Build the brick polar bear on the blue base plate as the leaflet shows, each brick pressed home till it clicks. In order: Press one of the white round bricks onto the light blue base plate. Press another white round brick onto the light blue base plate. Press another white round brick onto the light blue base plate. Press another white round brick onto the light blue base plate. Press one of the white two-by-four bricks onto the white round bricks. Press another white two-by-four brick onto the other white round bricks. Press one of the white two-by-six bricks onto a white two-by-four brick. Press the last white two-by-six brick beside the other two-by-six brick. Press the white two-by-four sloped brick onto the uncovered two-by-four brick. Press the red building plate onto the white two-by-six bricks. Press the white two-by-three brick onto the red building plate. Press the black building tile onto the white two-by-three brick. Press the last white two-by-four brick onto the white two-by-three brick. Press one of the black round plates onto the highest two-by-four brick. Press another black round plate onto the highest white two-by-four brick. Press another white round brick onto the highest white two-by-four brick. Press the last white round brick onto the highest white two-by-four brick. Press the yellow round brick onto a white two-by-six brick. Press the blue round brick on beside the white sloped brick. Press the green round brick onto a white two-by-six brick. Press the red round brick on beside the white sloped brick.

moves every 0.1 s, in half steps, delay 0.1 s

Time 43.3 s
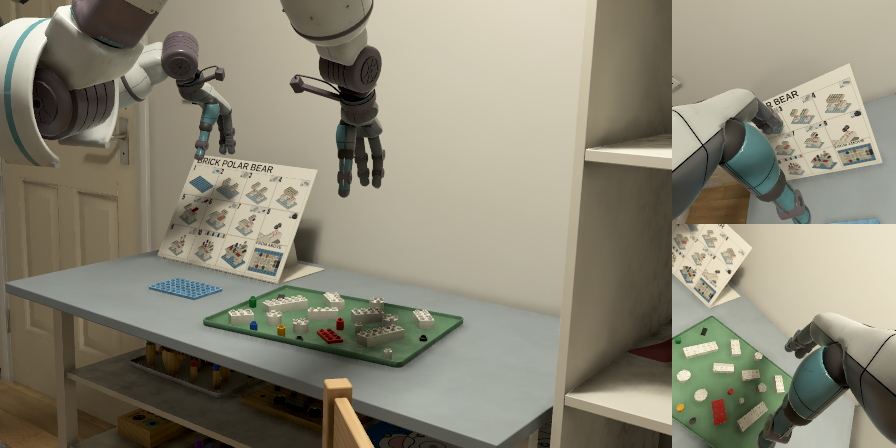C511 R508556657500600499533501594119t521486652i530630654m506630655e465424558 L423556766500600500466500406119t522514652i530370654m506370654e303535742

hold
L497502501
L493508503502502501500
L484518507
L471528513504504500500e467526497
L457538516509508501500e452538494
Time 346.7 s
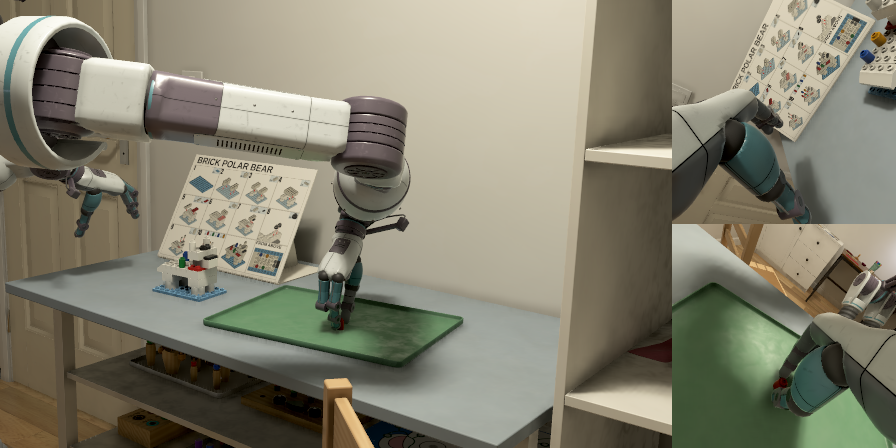C511 R501628673500600500451500413006t522539653i524576655m509554593e512529599 L359599760489588547426524437119t522514652i530370654m506370654e230564713

Rt500504500i501494500
Rt500501499i500497499
Rt500505498i501493497m500500499
Rt501510497i502489496m500499496
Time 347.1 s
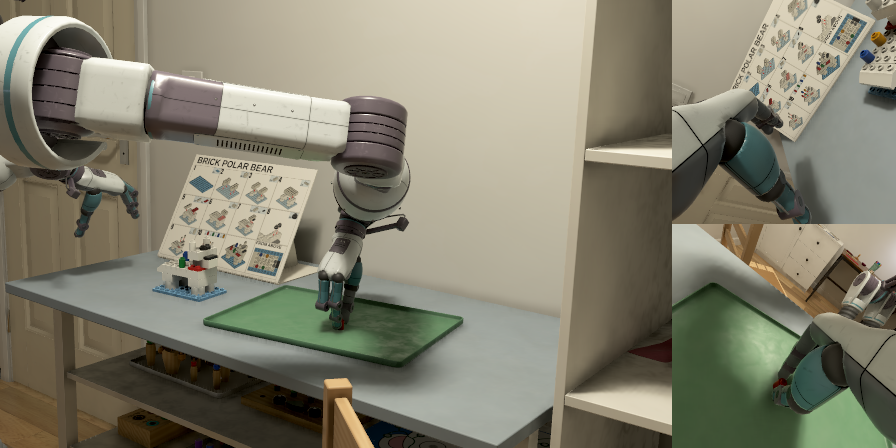C511 R501628673500600500451500413003t521540653i524573655m509554593e512529599 L359599760489588547426524437119t522514652i530370654m506370654e230564713

Rt501514496i502487496
Ri502488496m500500496
Rm500500496
R500494500m500500496
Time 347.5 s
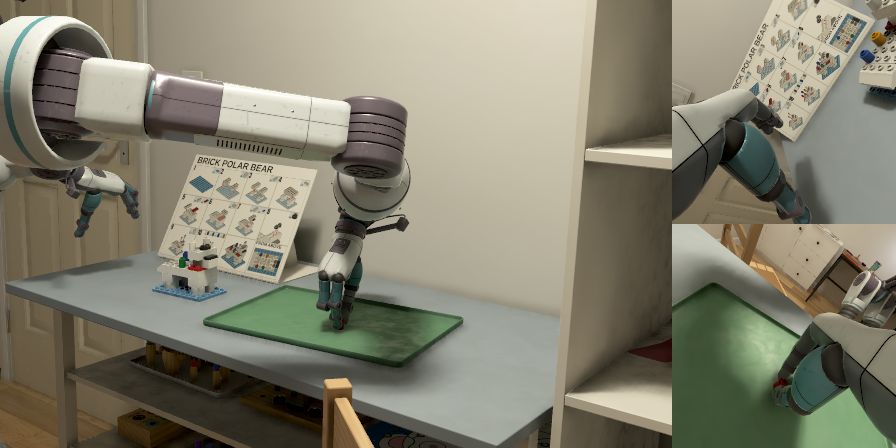C511 R501628673500600500451500413001t521541653i524572655m509554587e512529599 L359599760489588547426524437119t522514652i530370654m506370654e230564713

R500474500m500500496
R497452501
R491432504500498500500t503512496m500500496e503476490
R483418509e503474495
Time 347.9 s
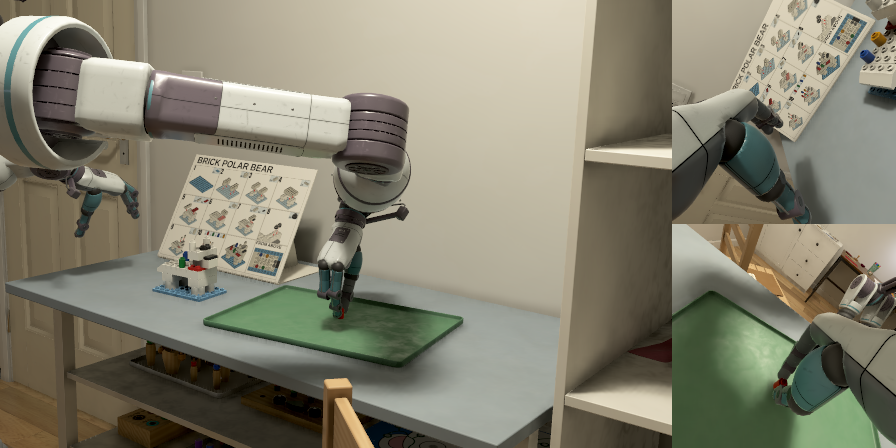C511 R500619673500600500451500413001t521542653i525572655m509554583e512526597 L359599760489588547426524437119t522514652i530370654m506370654e230564713

R470410519499496502500m500500497e502472504
R458412526497496501500t502512497m500501498
R445420537497496501500
R432432543497494501500
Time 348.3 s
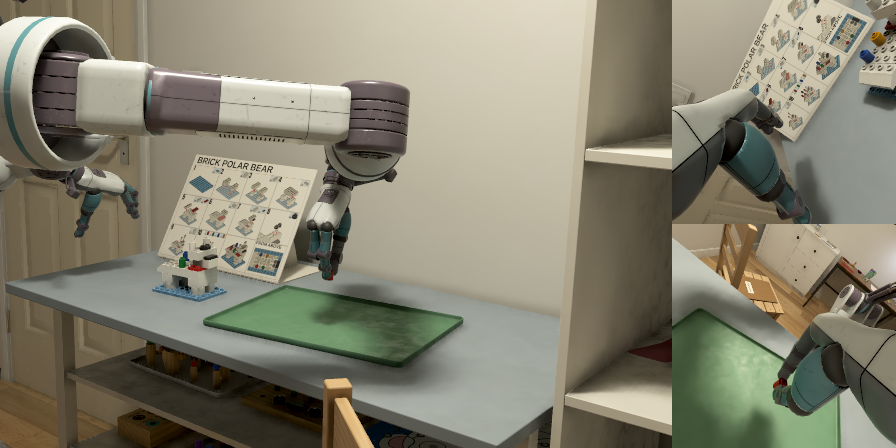C511 R492600679501600500454500411002t521541653i525572655m509555580e512521600 L359599760489588547426524437119t522514652i530370654m506370654e230564713

R423446550497494501500m500501499
R417458553499494502500e490492567
R413468555e487492572
R412476557499496502500e483498579
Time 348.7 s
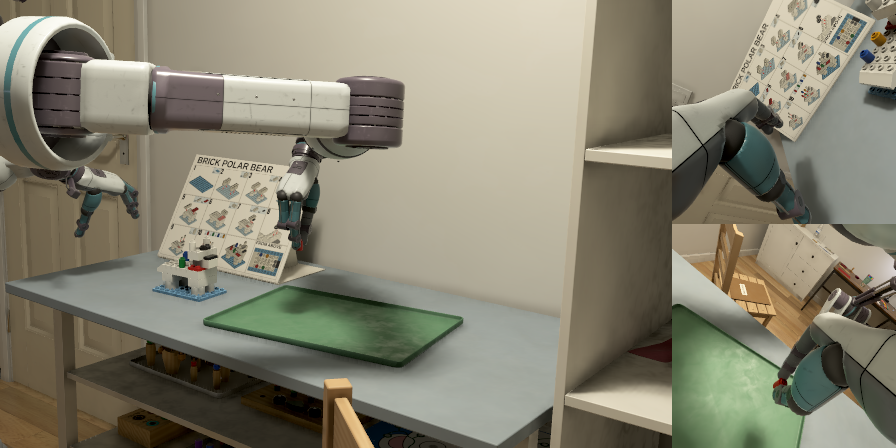C511 R474589690501600499458499409002t521541653i525572655m509556579e510519613 L359599760489588547426524437119t522514652i530370654m506370654e230564713

R410484556498496503500e479502581
R410490556499496502500e476500583
R411494559499496502500e472504581
R409500558499496502500e467504585
